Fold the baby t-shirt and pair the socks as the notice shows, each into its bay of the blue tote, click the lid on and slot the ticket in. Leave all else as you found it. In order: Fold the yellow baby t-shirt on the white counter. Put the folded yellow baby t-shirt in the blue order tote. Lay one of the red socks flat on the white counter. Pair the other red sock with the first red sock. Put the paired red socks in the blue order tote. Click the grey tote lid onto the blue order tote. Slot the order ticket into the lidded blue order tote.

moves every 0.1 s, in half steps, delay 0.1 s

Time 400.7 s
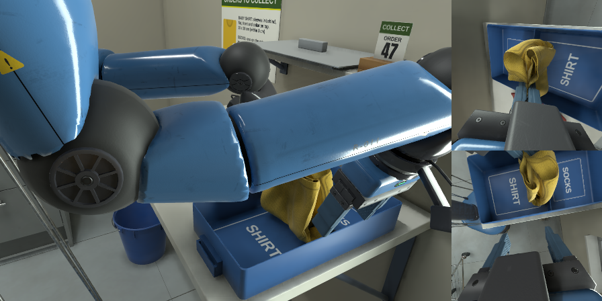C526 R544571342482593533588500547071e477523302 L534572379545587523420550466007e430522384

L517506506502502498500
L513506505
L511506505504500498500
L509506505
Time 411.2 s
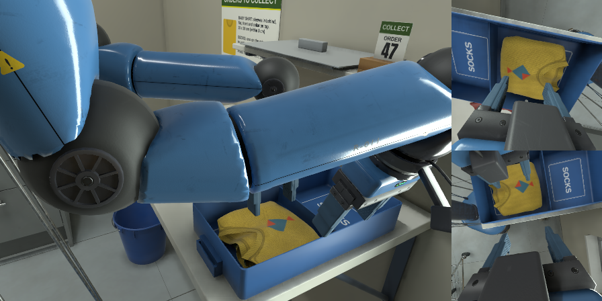C526 R544571342482593533588500547071e477523302 L524586371506600503412507453074e441517383

L504524502495500509500
L502524500496500504500
L500526500
L498530500
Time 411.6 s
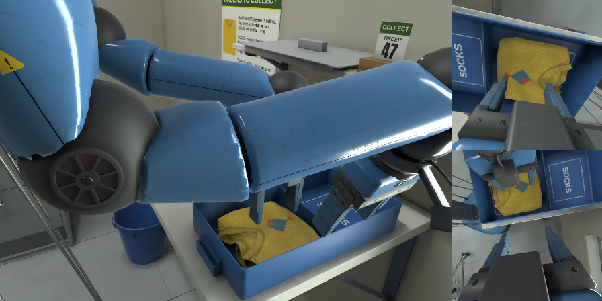C526 R544571342482593533588500547071e477523302 L525591371500600501412501453074e448513383

L498530500
L500530500
L502530500
L500528500
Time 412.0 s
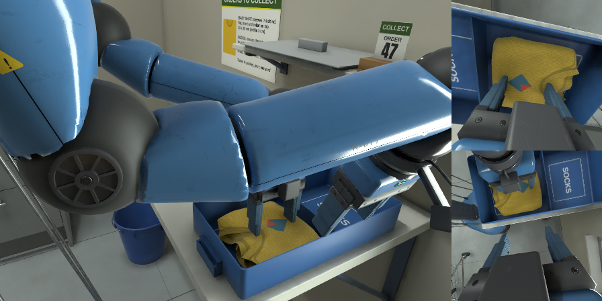C526 R544571342482593533588500547071e477523302 L525598371500600501412501453074e450512383

L500522500
L500516500
L500512500500500500505
hold
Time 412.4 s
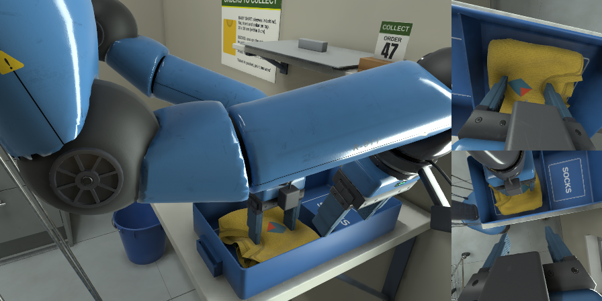C526 R544571342482593533588500547071e477523302 L525603371500600501412501453073e453510382

L498504500
hold
hold
hold
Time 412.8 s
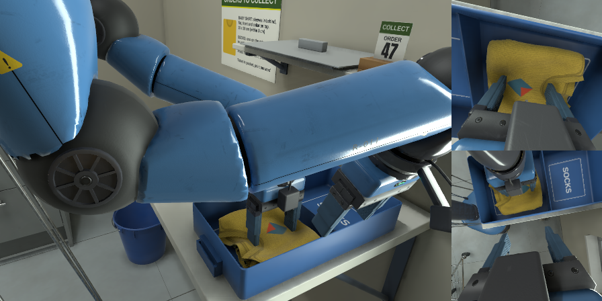C526 R544571342482593533588500547071e477523302 L525603371501600501412501453078e454509382

L498504500500500500506
hold
L498502500500500500497
L498500500
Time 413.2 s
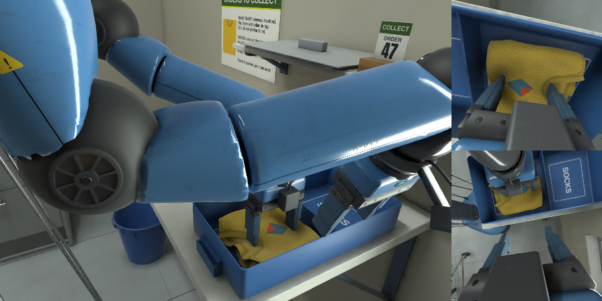C526 R544571342482593533588500547071e477523302 L525603371501600500412501453084e454509382

L498496500
L500488498
L500482496
L502476496
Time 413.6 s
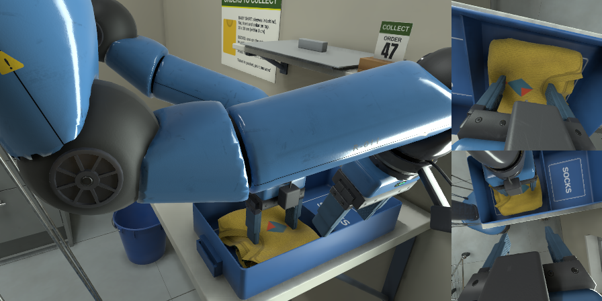C526 R544571342482593533588500547071e477523302 L525601371501600500412501453081e453510382

L502470496500500500497
L503464494500500500509
L503466494
L502480496
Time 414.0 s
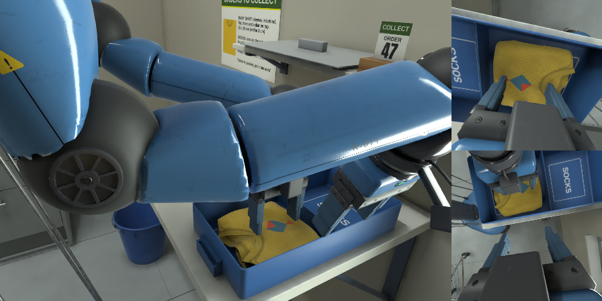C526 R544571342482593533588500547071e477523302 L526595370501600500412501453078e450512382

hold
L500498500
hold
hold
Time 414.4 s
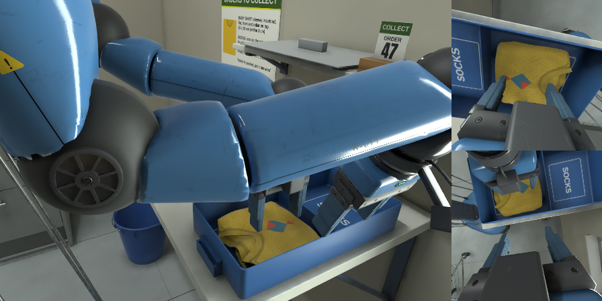C526 R544571342482593533588500547071e477523302 L526593370501600500412501453080e450512382

hold
L507502491500500500504
L514502482500500500507
L516502480
L516504482500502500510
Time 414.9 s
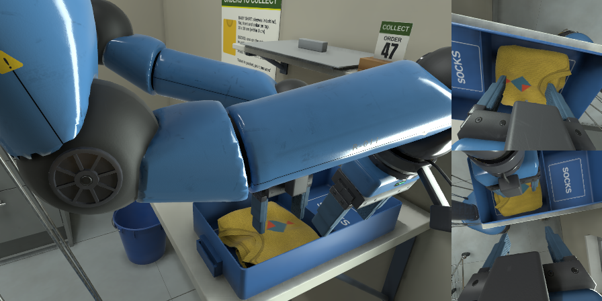C526 R544570342482593533588500547071e477523302 L527593368500600500412500453080e452510381

L511504487
L507506491498500500500
L502510496
L500514500500500500500
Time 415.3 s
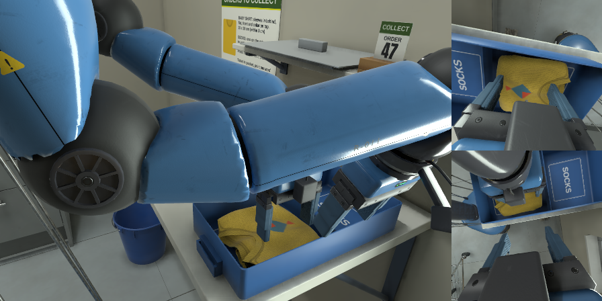C526 R544571342482593533588500547071e477523302 L530595365500600500412500453090e457507379

L500522500
L502526500
L502526500
L500524500
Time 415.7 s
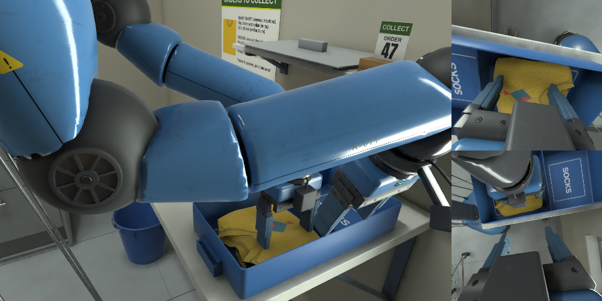C526 R544571342482593533588500547071e477523302 L530599365500600500412500453090e461503378

L500520500
L498512500500500500504
L498504500e522474496
Le512488499
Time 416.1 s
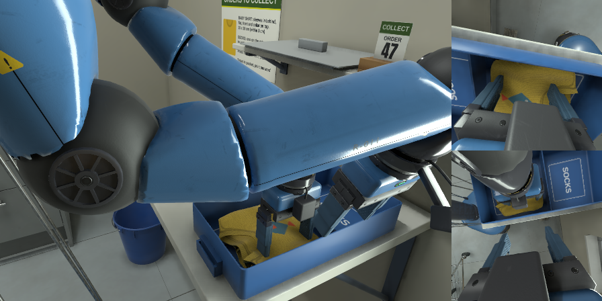C526 R544571342482593533588500547071e477523302 L530603365500600500412500453089e468496377

L500494502
L498484504
L494470505
L491462507
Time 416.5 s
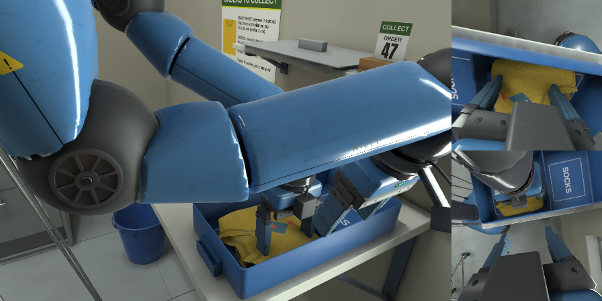C526 R544571342482593533588500547071e477523302 L531602365500600500412500453093e464500378

L489464509
L487474512
L482486520
L476494533
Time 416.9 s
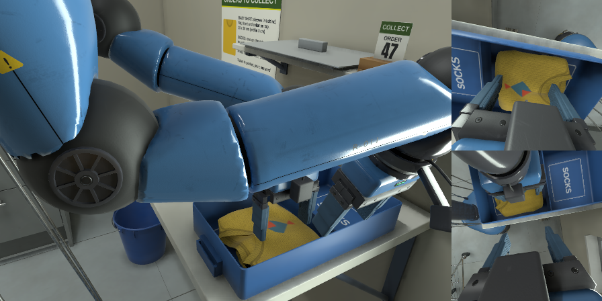C526 R544570342482593533588500547071e477523302 L529595367500600500412500453093e455509380

L469498544
L464500550
L467500546
L476502533
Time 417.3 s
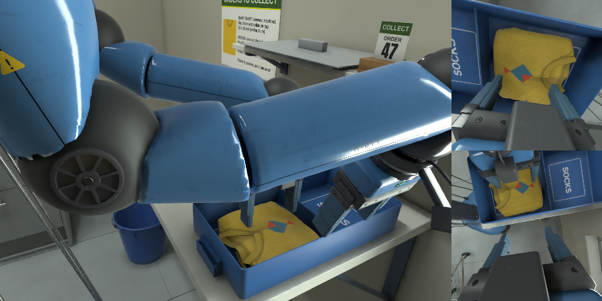C526 R544571342482593533588500547071e477523302 L522594376500600500412500453093e445515385

L488506517
L495512509
L498520504
L498526502
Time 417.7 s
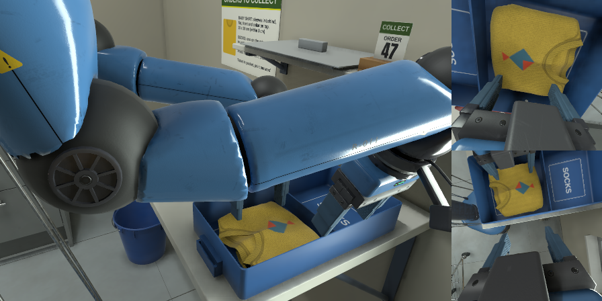C526 R544570342482593533588500547071e477523302 L519595381500600500412500453093e442517387

L498528502
L498526502
L500522500
L500516500
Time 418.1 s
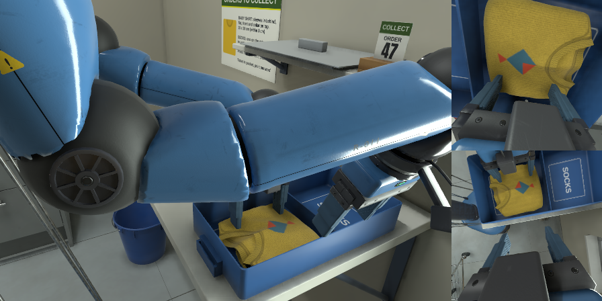C526 R544571342482593533588500547071e477523302 L519601381500600500412500453093e444516387

hold
hold
L500500498
L500496498
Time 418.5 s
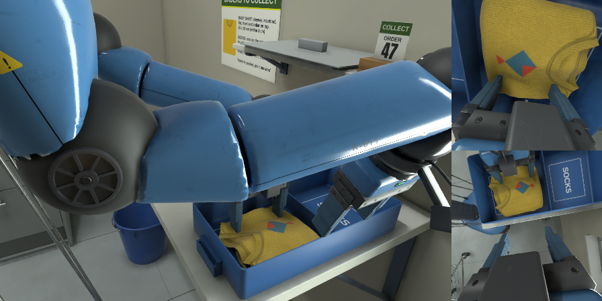C526 R544571342482593533588500547071e477523302 L519603381500600500412500453093e445515387

L501488494
L501480492
L503474490
L503468488
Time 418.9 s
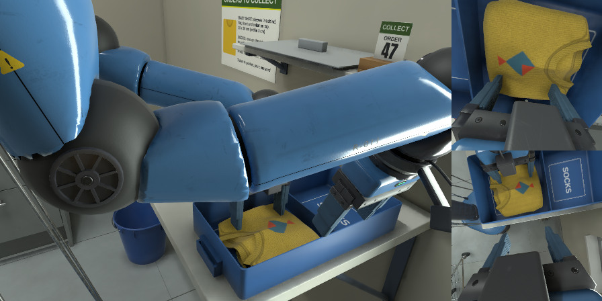C526 R544571342482593533588500547071e477523302 L519600380500600500412500453093e444516386

L504462483
L504456481
L506450479
L506450481
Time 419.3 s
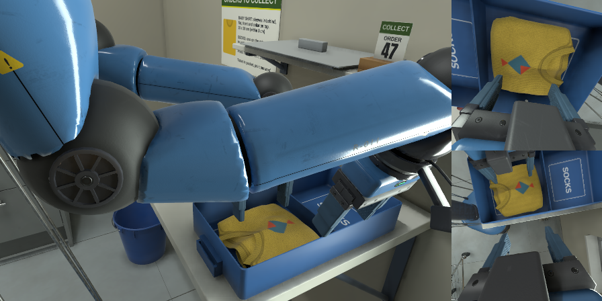C526 R544571342482593533588500547071e477523302 L520591376500600500412500453093e442517385

L505470487
L502490496
hold
hold
L498492504500500500496
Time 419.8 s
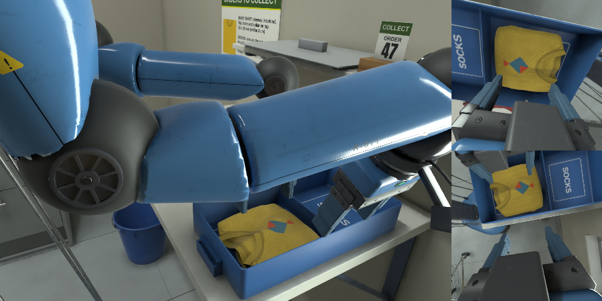C526 R544571342482593533588500547071e477523302 L521586374500600500411500453093e442517385

L495482507500500500491
R498502500 L491478511
L489478513500500500485
R498502500 L488478517
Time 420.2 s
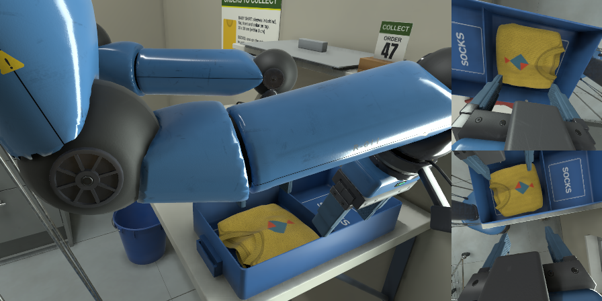C526 R544571342482593533588500547071e477523302 L520583376500600500411500453093e441517385

R496502502 L486476522500500500494
R496504502496500498500 L483476524
R496504502494500497500 L481480526500500500494
R493502507489500493500 L480484533
